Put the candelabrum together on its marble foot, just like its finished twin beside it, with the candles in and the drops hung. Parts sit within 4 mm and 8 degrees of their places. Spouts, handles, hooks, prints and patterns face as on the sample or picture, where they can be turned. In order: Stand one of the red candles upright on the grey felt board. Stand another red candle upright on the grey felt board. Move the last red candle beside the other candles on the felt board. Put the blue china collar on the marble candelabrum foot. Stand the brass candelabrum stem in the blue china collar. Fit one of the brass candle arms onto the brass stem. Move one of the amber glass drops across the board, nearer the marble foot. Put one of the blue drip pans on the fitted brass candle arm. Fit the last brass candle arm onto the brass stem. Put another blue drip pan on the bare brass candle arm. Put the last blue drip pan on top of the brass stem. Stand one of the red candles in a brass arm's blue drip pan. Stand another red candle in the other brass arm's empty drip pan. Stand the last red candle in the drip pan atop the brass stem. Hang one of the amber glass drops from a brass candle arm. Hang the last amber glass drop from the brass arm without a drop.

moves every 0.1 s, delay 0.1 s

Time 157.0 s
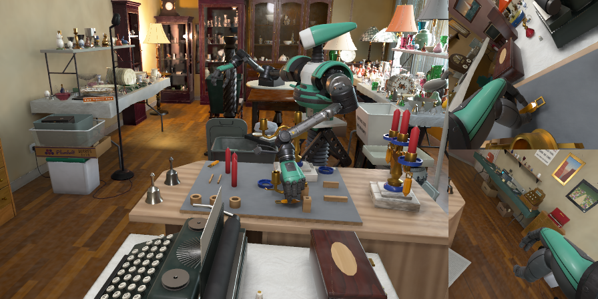C518 R491566759475596491410473466040t515519624i524574625m506574626r490540565l479539560e568560837 L558636530508600498485503599009t514474625i516445626m506456567r490459559l479459553e620559596

L500493499
hold
hold
Lt500491498r499499500
hold
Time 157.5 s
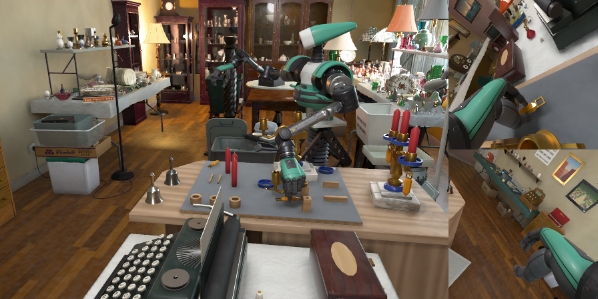C518 R491566759475596491410473466040t515519624i524574625m506574626r490540565l479539560e568560837 L558633530507600498485503599009t514474625i516445626m506456567r490459559l479459553e621558596

L500498500
L500490500
L500481500
L500475502
L499469504500501500500
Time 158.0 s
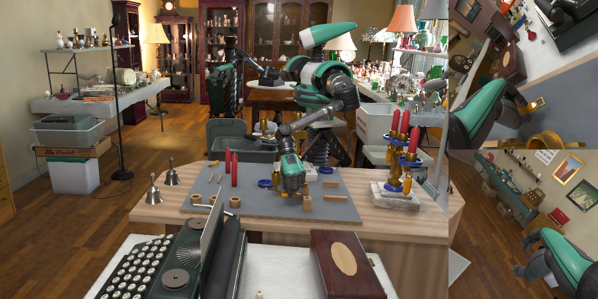C518 R491566759475596491410473466040t515519624i524574625m506574626r490540565l479539560e568560837 L558628530507600498485503599008t514474625i516444626m506456567r490458559l479459553e622557596

L499461508500502500500
L497453511500502500500
L497449513500502500500
L497447514500503500500
L497447514500503500500
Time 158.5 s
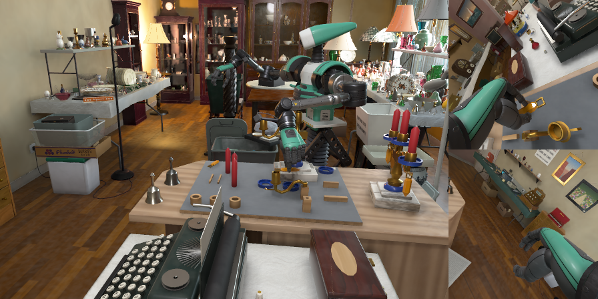C518 R491566759475596491410473466040t515519624i524574625m506574626r490540565l479539560e568560837 L557604535507600497489504599008t514474625i516444626m506456567r490458559l479459553e629552595

L496448513500503499500
L497448513500503499500
L497448513501503500500
L497448513501503500500
Re500501500 L496448513500503500500e490489501
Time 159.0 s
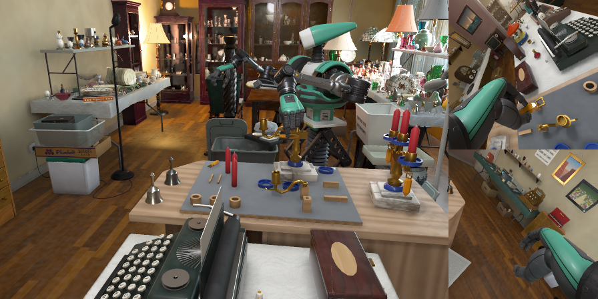C518 R491566759475596491410473466040t515519624i524574625m506574626r490540565l479539560e568560837 L555575543507600497494503600008t513474625i516444626m506456567r490458559l479459553e630549595

L496448514500503500500
L497447514500503499500
L496450517500503499500
L495453521500504500500
L495463524500504500500e491485504
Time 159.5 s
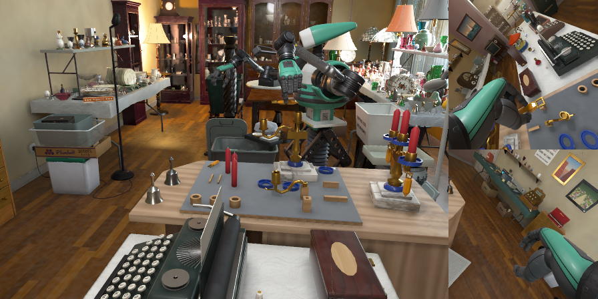C518 R491566759475596491410473466040t515519624i524574625m506574626r490540565l479539560e568560837 L553547551507600497501503600008t513474625i516444626m506456567r490458559l479459553e622543596

L495473526500504500500e500478504
L494478528500505500500e503476504
L493483537500506500500e508474505
L491489547500508500500e509477505
L492495551501508500500e507481505
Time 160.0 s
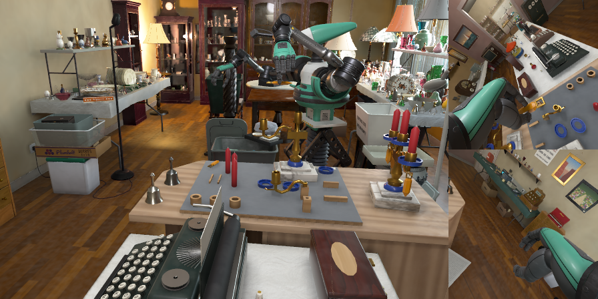C518 R491566759475596491410473466040t515519624i524574625m506574626r490540565l479539560e568560837 L549535568507600495511504599008t513474625i516444626m506456567r490458559l479459553e622532598

L490498553501508500500e503482506
L489500553501509500500e499484506
L489500553501509500500e495484507
L489500554501509500500e492485507
L489500554501509500500e489486508
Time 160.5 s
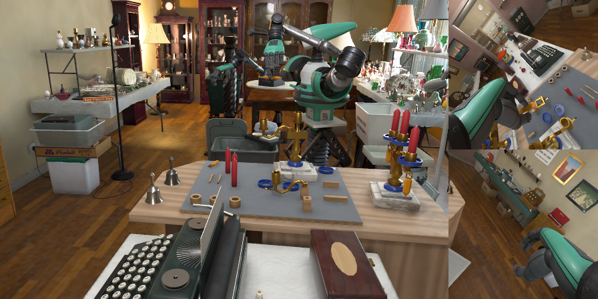C518 R491566759475596491410473466040t515519624i524574625m506574626r490540565l479539560e568560837 L544534597506600494527504596008t513474625i516444626m506456567r490458559l479459553e623522602

L489499554501509500500e487485509
L489500554501509500500e485485511
L489502554501509500500e484485512
L489505553501510500500e484486512
L490516547501513500500e487493507
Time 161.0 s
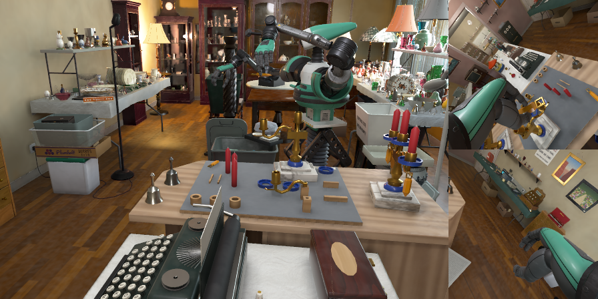C518 R491566759475596491410474466040t515519624i524574625m506574626r490540565l479539560e568560837 L538535626505600493543504590008t513474625i516444626m506456567r490458559l479459553e616514607

L492530539501516500500e492503500
L496542522501517500500e500515491
L500550506502517500500e509525483
L502554495502516500500e514532480
L503553490501515501500e517535481
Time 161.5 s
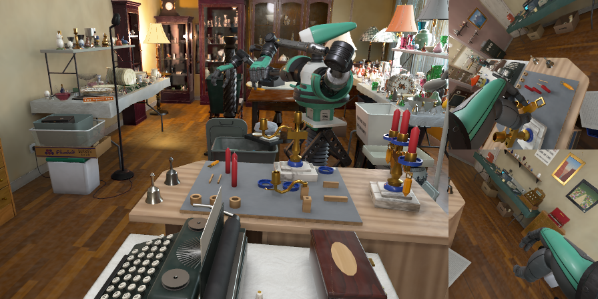C518 R491566759475596491410473466040t515519624i524574625m506574626r490540565l479539560e568560837 L536555639504600493567503574008t513474625i516444626m506456567r490458559l479459553e613517606

L503553489500515501500e519536483
L503552490500515500500
L503552491501515500500
L503553490501514500500
L503553489500514501500
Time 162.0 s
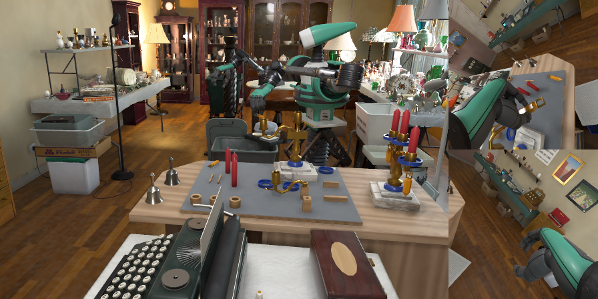C518 R491566759475596491410473466040t515519624i524574625m506574626r490540565l479539560e568560837 L537584634502600493585503553008t513474625i516444626m506456567r490458559l479459553e623536597

L503552489500515501500
L503552490500515500500
L503552490500514500500
L503552489500514501500
L503551489500514501500
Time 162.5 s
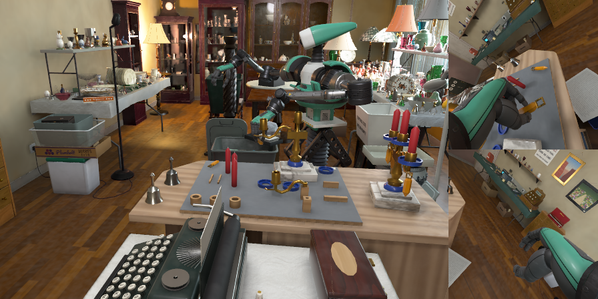C518 R491566759475596491410473466040t515519624i524574625m506574626r490540565l479539560e568560837 L538613628500600493596502528008t513474625i516444626m506456567r490458559l479459553e634551595

L503546491500511500500
L502540493500507500500
L500530497500504501500
L500521499e494502501
L500511500e497503501
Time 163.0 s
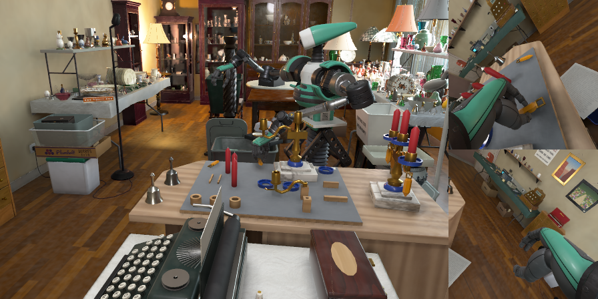C518 R491566759475596491410473466040t515519624i524574625m506574626r490540565l479539560e568560837 L539635625498600493599503512008t513474625i516444626m506456567r490458559l479459553e635553596

L500504500500500500500e499502501
Le500500501
hold
hold
hold
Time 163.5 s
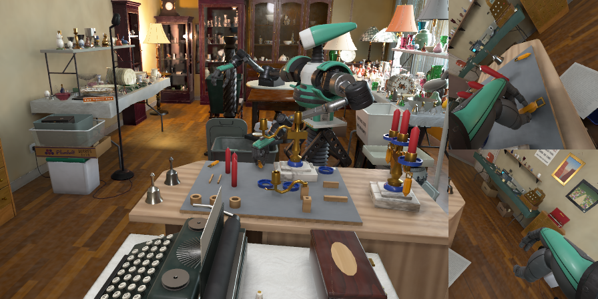C518 R491566759475596491410473466040t515519624i524574625m506574626r490540565l479539560e568560837 L539637625498600493599503512008t513474625i516444626m506456567r490458559l479459553e634554596

hold
L500500500
L500503500
L500505500
L499505500
L499505500
L499505500
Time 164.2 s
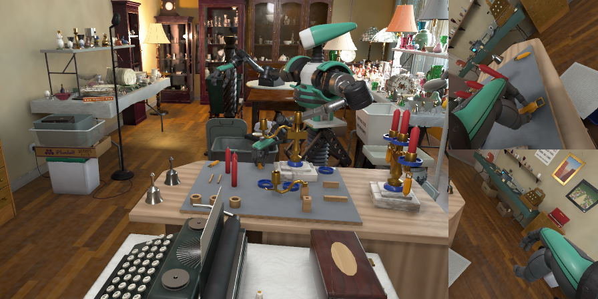C518 R491566759475596491410473466040t515519624i524574625m506574626r490540565l479539560e568560837 L539638625498600493599503513008t513474625i516444626m506456567r490458559l479459553e632554595

L500500500
hold
L500500499
hold
hold
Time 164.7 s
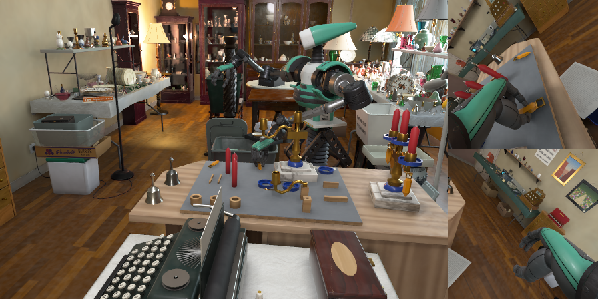C518 R491566759475596491410473466040t515519624i524574625m506574626r490540565l479539560e568560837 L538639625498600493599503512008t513474625i516444626m506456567r490458559l479459553e632554595

hold
Lt502494499i501505498
Lt500498500i500502500
Lt500501500i500499500
L501500500t500501500i500499500
Lt500502500i500498500
Lt500502500i499498500
Lt501505499i499493499m500500501r500500501l500500501
Lt501508499i499483498m500500502r500500502l500502503
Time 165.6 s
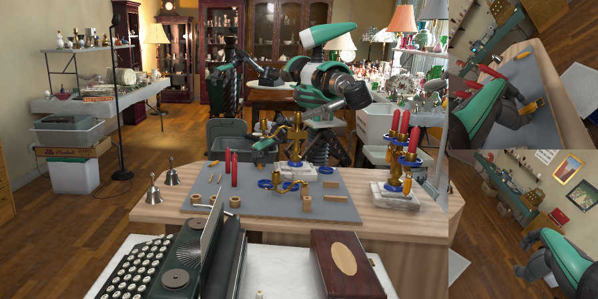C518 R491566759475596491410473466040t515519624i524574625m506574626r490540565l479539560e568560837 L539639625498600493599503512012t513476625i516442626m506456567r490458559l479459553e632554595

Lt501505500i499487500m500499504
Lt501501500i500493500r500500502l501501503
Lt501497500m500500502r500500502l501501502
Lt501496500i500501500m500500502r500500502l500500502
Lm500500502r500500502l500500502
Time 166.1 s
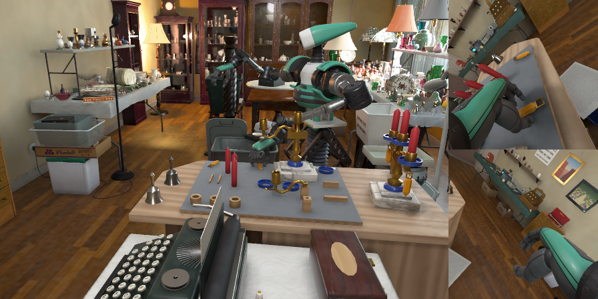C518 R491566759475596491410473466040t515519624i524574625m506574626r490540565l479539560e568560837 L539639625498600493599503512023t514480624i515428625m506456571r490458563l479461557e632554595

Lm500500502r500500502
Lt500499500m500500502
L500498500r500501501
L500491500m500500501r500501501
L499482501
L496477503
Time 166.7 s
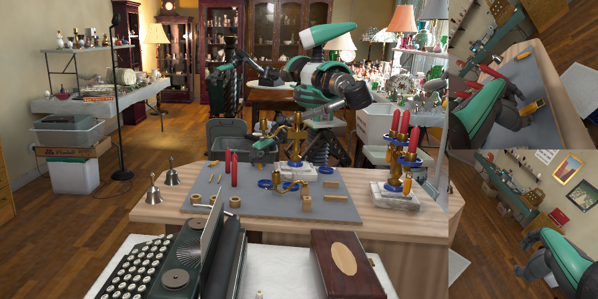C518 R491566759475596491410473466040t515519624i524574625m506574626r490540565l479539560e568560837 L539637625498600493599503512021t515478624i515428625m506456574r490459565l478461559e633554595

L491474506501502500500
L483468512501504500500
L476464517500505499500
L471461520500506499500
L471460519500506500500
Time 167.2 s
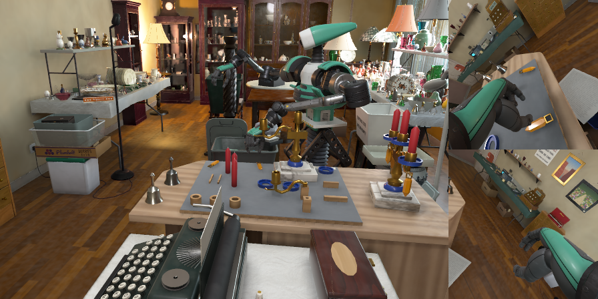C518 R491566759475596491410473466040t515519624i524574625m506574626r490540565l479539560e568560837 L532621630498600493600503508021t515478624i515428625m506456574r490459565l478461559e630552595

L474460511500508500500
L477461500500511500500
L483464484501514500500
L489469470501517499500
L492471462501518499500
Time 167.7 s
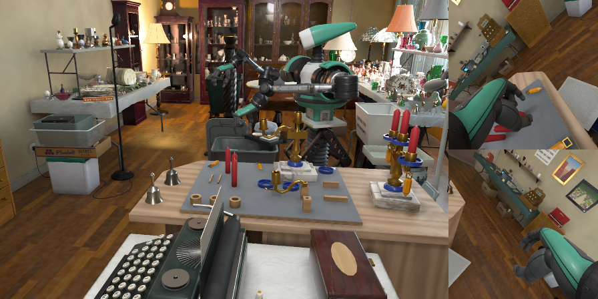C518 R491566759475596491410473466040t515519624i524574625m506574626r490540565l479539560e568560837 L519600632498600494599502489021t515478624i515428625m506456574r490459565l478461559e621546596

L493472462501518499500
L492471463501518500500
L492471463500519499500
L495473463500518499500
L501478463500515499500
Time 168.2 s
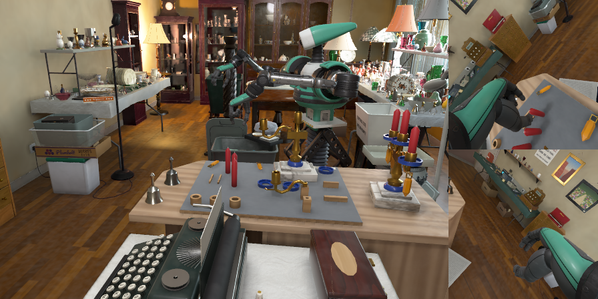C518 R491566759475596491410473466040t515519624i524574625m506574626r490540565l479539560e568560837 L514584612498600497590501456021t515478624i515428625m506456574r490459565l478461559e619544596

L517493465500507500500
L534509469500498500500
L543517471499493500500
L543518473499493500500
L540523475500499500500
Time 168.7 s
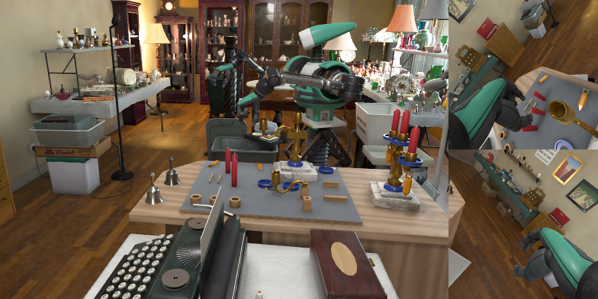C518 R491566759475596491410474466040t515519624i524574625m506574626r490540565l479539560e568560837 L526583594498600497586501449021t515478624i515428625m506456574r490459565l478461559e627547596

L536530478500505499500
L532535480501511499500
L531538481501516499500
L531539481501517499500
L531539482500517498500
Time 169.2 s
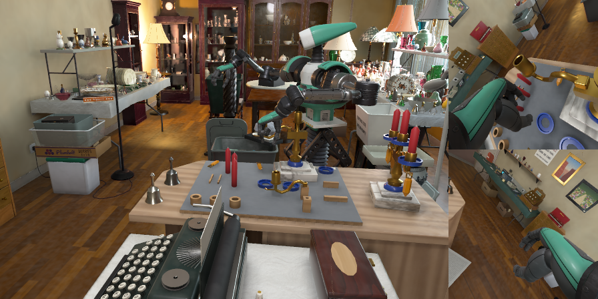C518 R491566759475596491410473466040t515519624i524574625m506574626r490540565l479539560e568560837 L546600582497600498579501438021t515478624i515428625m506456574r490459565l478461559e640552596

L530539482500517498500
L529538483500517499500
L526534485501516499500
L522528487501513499500
L516521490500510499500
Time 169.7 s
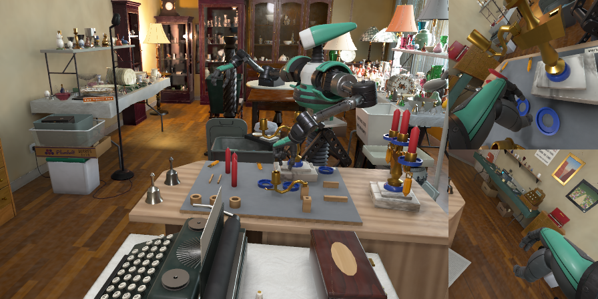C518 R491566759475596491410473466040t515519624i524574625m506574626r490540565l479539560e568560837 L562620573499600500556501417021t515478624i515428625m506456574r490459565l478461559e638553596

L512515493499507499500
L506507497
L502502499500501500500
hold
hold
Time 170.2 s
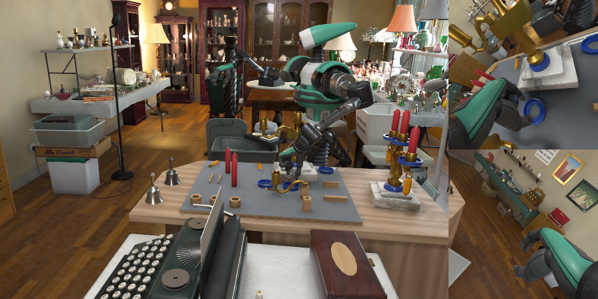C518 R491566759475596491410473466040t515519624i524574625m506574626r490540565l479539560e568560837 L567627569500600500547501411021t515478624i515428625m506456574r490459565l478461559e635554596

hold
hold
hold
L499500500
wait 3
Lt500501500i500499500m500500501
Lt500508501i501491501m499500511
Lt500520502i503479502m498486535
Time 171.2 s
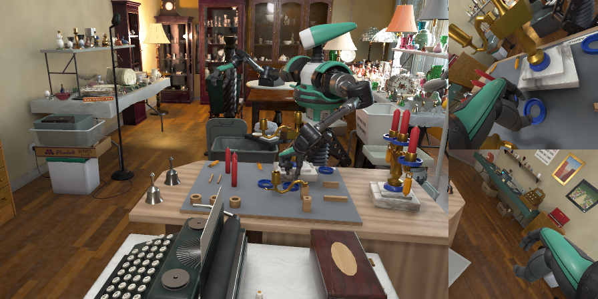C518 R491566759475596491410473466040t515519624i524574625m506574626r490540565l479539560e568560837 L567628569500600500546501411021t515478624i515428625m506456574r490459565l478461559e634554596

Lt500527499i506472499m499463546
Lt500525497m499443536
Li506488497m502453515
Lm502476501
Lm501490499
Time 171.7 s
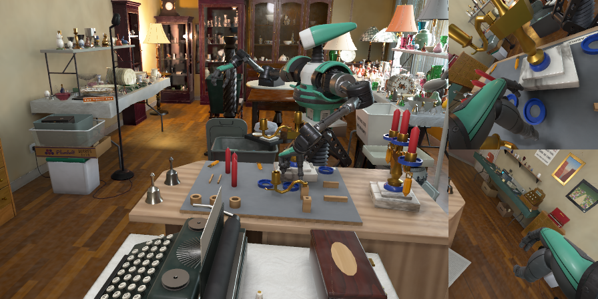C518 R491566759475596491410473466040t515519624i524574625m506574626r490540565l479539560e568560837 L567628569500600500546501411095t515511623i522397625m505403626r490459565l478461559e634554596

Li500499500
L500502500t500495501i500509501m500505500
L500508500t500490501i500509501m500506500
L500512500t500492501m500505500
L501511500t500497500m500501500
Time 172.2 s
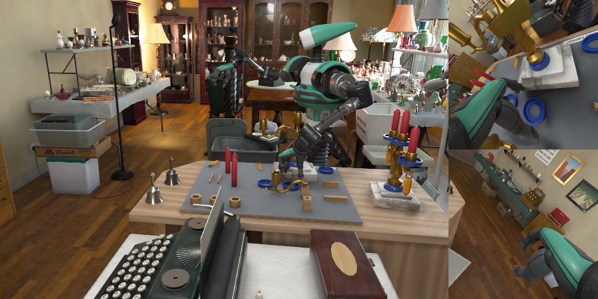C518 R491566759475596491410473466040t515519624i524574625m506574626r490540565l479539560e568560837 L567629569500600500546501411091t515507624i524403625m506399625r490459565l478461559e634554595

L501507500t500495501i500503501m500504500
Lt500499500i500501500m500502500
Lt500498500i500502500
Lt500502500i500499500m500502500
Lt500501500
L500502500m500501500
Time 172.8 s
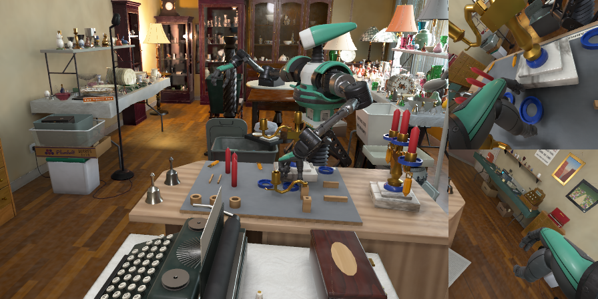C518 R491566759475596491410473466040t515519624i524574625m506574626r490540565l479539560e568560837 L567632569500600500546501411083t515502625i524405626m506403625r490459565l478461559e633554595

L499505500
L499508500
L500508500
L500508500
L500509500
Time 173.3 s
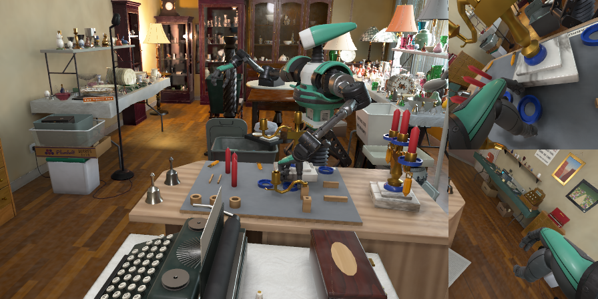C518 R491566759475596491410473466040t515519624i524574625m506574626r490540565l479539560e568560837 L566636569500600501547501411083t515502625i524404626m506404625r490459565l478461559e631555595

L500508500
L500507500
L500506500
hold
hold
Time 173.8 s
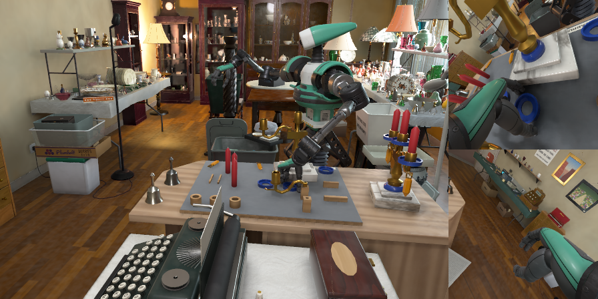C518 R491566759475596491410473466040t515519624i524574625m506574626r490540565l479539560e568560837 L566639569499600501547501412083t515502625i524404626m506404625r490459565l478461559e629556595

hold
Lt500498500i500502500m500504501
Lt500496500i500504500m500506501
Lt500496500
L501503499t500496500i500504500
Lt500496500i500504500m500505500
Lt500495500i500504500
Li500504500m500501500
Lt500495500i500504500
Lt500495500i500504500
Lt500495500i500504500
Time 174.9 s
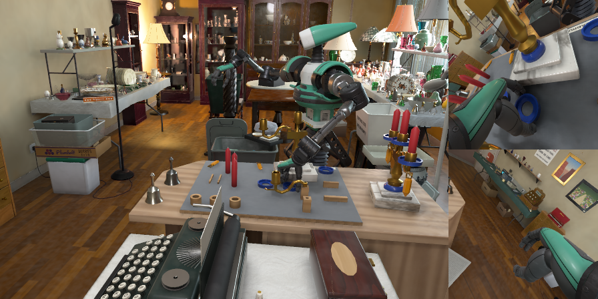C518 R491566759475596491410473466040t515519624i524574625m506574626r490540565l479539560e568560837 L566639570499600501547501412073t515496624i524412625m507405625r490459565l478461559e629556596

Lt500494500i500505500m500501500
hold
Lt500494500i500505500
hold
Lt500494500
Li500505500
Lt500494500
Li499506500
hold
Lt500499500i499501500
Lt501493500i499503500m500504500
Lt501487500i499507500m500507501r500500497l501499498
Lt501482499i499509500m500509500
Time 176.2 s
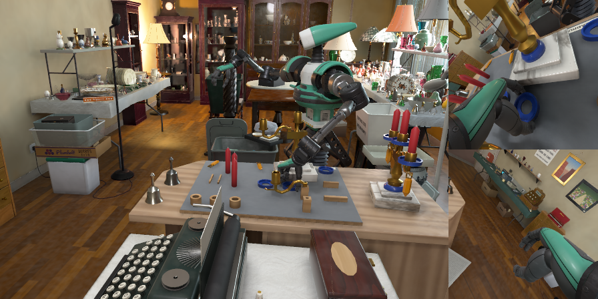C518 R491566759475596491410473466040t515519624i524574625m506574626r490540565l479539560e568560837 L566639569499600501547501412067t514492624i524414625m506406625r490459565l478461559e629556596

Lr500500497l501499497
Lt501483499i500510500m500508500r500500497
Lt501483498i499513499l500500498
Lr500500497l500500498
L501502500500501500500
L501494500t501483498r500499497l500499498
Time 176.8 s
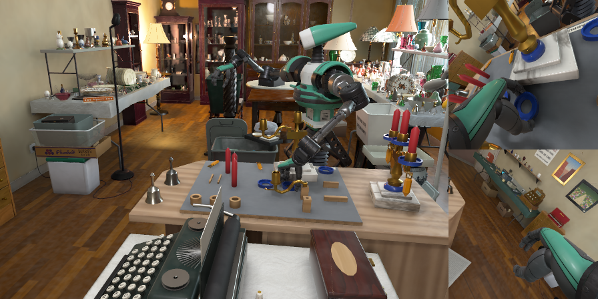C518 R491566759475596491410473466040t515519624i524574625m506574626r490540565l479539560e568560837 L566639569499600501547501412061t514489624i524414625m506412625r490459560l479460555e629556595

L500485500
L498476501500499500500t502483498i499514499r500499498l500499498
L497471503
L494462508500498500500
L491454512500496500500r500499499l500499499
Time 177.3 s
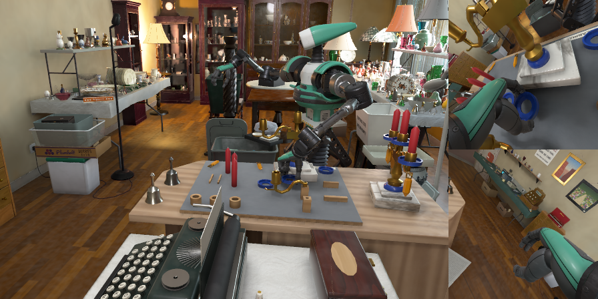C518 R491566759475596491410473466040t515519624i524574625m506574626r490540565l479539560e568560837 L566630570500600500547501412060t514489624i524414625m506412625r490458557l478459552e633554595

L489450514500495499500
L488449514500495499500
L488448515500495500500
L489448515500495500500
L489449515500495499500
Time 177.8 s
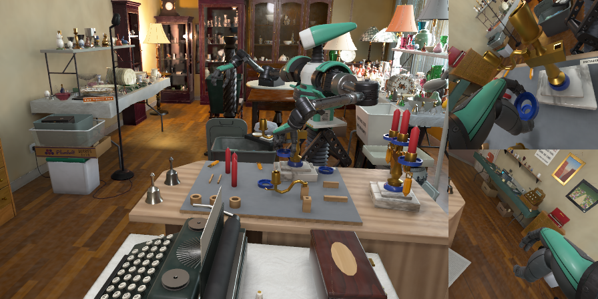C518 R491566759475596491410473466040t515519624i524574625m506574626r490540565l479539560e568560837 L560603577500600500554500416060t514489624i524414625m506412625r490458556l478458551e641552596

L488449515500495499500
L486450517500495500500
L484453520500495500500t503483498
L478466528500495499500
L473481536500495499500
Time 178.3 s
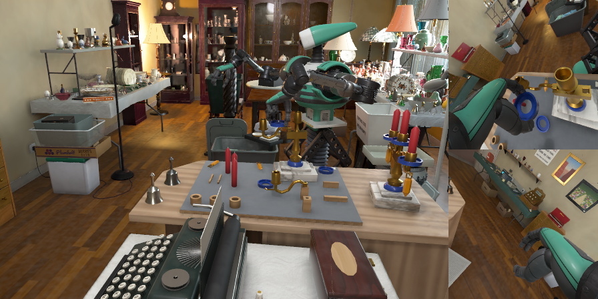C518 R491566759475596491410473466040t515519624i524574625m506574626r490540565l479539560e568560837 L553576586501600499562499422060t514489624i524414625m506412625r490458556l478458551e638549596

L473493536500496500500
L476501531500496500500
L485509520
L494513510
L499510503
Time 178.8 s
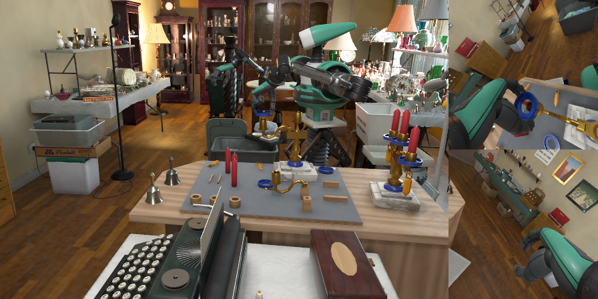C518 R491566759475596491410473466040t515519624i524574625m506574626r490540565l479539560e568560837 L541573602503600498568497426060t515489624i524414625m506412625r490458556l478458551e632548595

hold
hold
hold
hold
L500501499499500500500
L501504499
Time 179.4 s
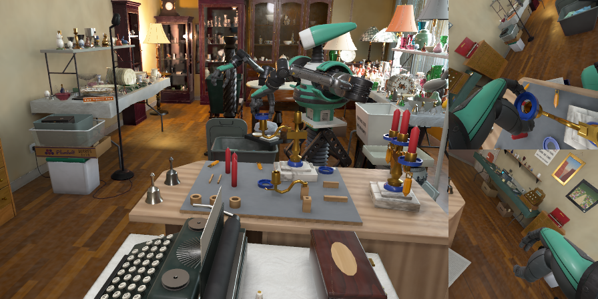C518 R491566759475596491410473466040t515519624i524574625m506574626r490540565l479539560e568560837 L540575603502600498568497426060t515489624i524414625m506412625r490458556l478458551e632548595

L501505500499500500500
L501505500
L501505500
L501506500
L500506500
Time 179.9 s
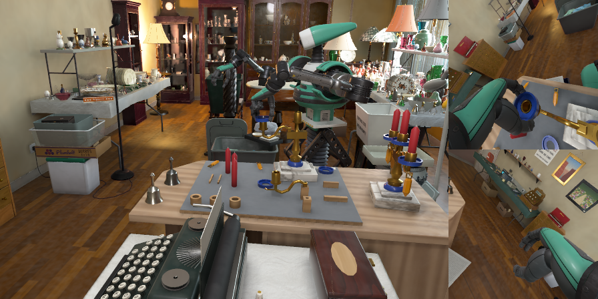C518 R491566759475596491410473466040t515519624i524574625m506574626r490540565l479539560e568560837 L541578603502600497568496426060t515489624i524414625m506412625r490458556l478458551e633549595

L500505500
L501505500
L501505500
L501505500
L500505500
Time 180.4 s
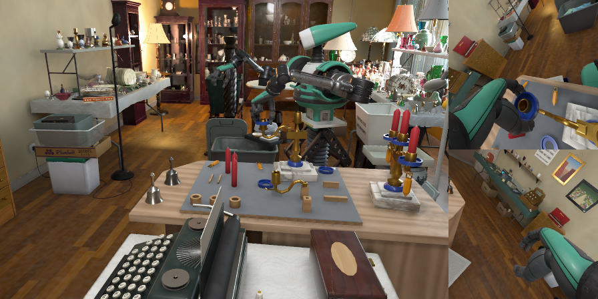C518 R491566759475596491410473466040t515519624i524574625m506574626r490540565l479539560e568560837 L541581603502600497568496426060t515489624i524414625m506412625r490458556l478458551e634549595

L500506500
L500506500
L501505500
L501505500
L500505500
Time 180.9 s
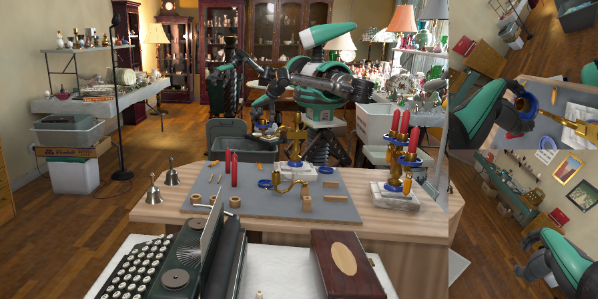C518 R491566759475596491410473466040t515519624i524574625m506574626r490540565l479539560e568560837 L541585603502600497568496426060t515489624i524414625m506412625r490458556l478458551e634550595

L500505500
L501505500
L501505500
hold
hold
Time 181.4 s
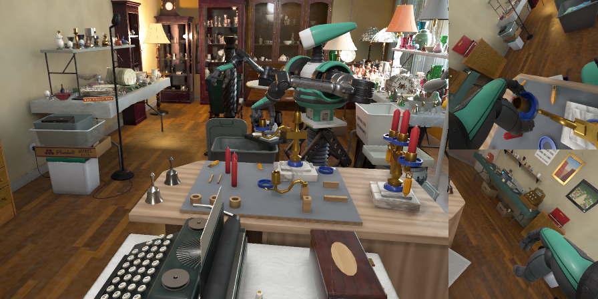C518 R491566759475596491410473466040t515519624i524574625m506574626r490540565l479539560e568560837 L541587603502600497568497426060t514488624i524414625m506412625r490458556l478458551e635550596

L501499500
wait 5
Lt502492500i499507500m500502500
Lt500499500i500500501m500501500
Lt500501500i500499500m500499500
Lt500501500i500499500m500498500
Lt500502500i500499500m500498500
Lt500503500i500498500m500497500
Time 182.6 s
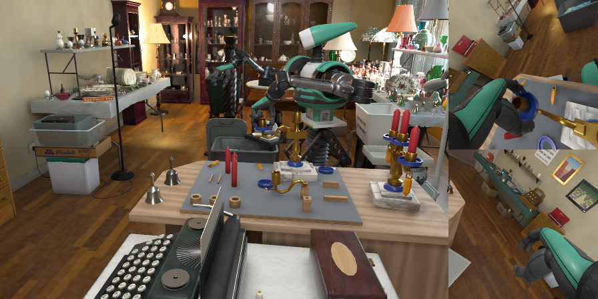C518 R491566759475596491410473466040t515519624i524574625m506574626r490540565l479539560e568560837 L541587603502600497568497426064t514490624i524411625m506410625r490458556l478458551e635550596

L500500500t501508500i500495500m500494500r500500503l501502502
Lr500501504l500501502
Li500499500m500498500r500503504l500501504
Lm500501500r500501505l500501503
Lt500501500m500503500r500501505l501502504
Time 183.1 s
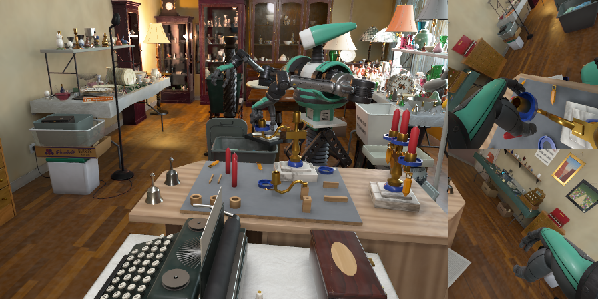C518 R491566759475596491410473466040t515519624i524574625m506574626r490540565l479539560e568560837 L541587603502600497568496426077t515498624i524407625m506404625r490459560l478459553e635550596

hold
Ll501501503
Lr500500502
hold
L500495500l500500501
L500487500
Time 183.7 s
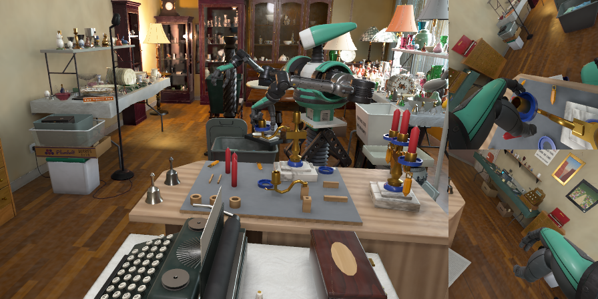C518 R491566759475596491410473466040t515519624i524574625m506574626r490540565l479539560e568560837 L541587603502600497568496426076t515499624i524408625m506407625r490460566l479461559e635550596

L499481500
L498480500
L499479500
L499478500
L499472500
